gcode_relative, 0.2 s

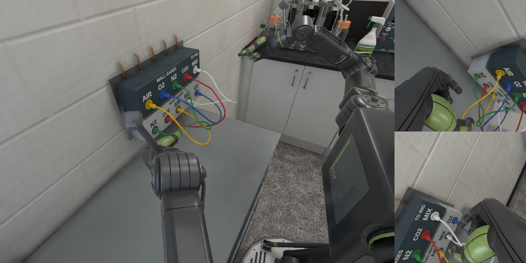R 433 -469 377, 81 49 -32, 31 -82 -47, 17, tips 15 25 124, 15 69 125, 6 43 74, -10 40 66, -22 40 59. L 517 49 344, 10 -96 -27, -77 -24 59, 31, tips 15 -15 125, 15 -78 125, 7 -44 74, -10 -40 66, -22 -39 59. Base. Camera 307 371 694, 28 -69 -66, -94 -35 -4

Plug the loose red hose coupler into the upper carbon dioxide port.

M2
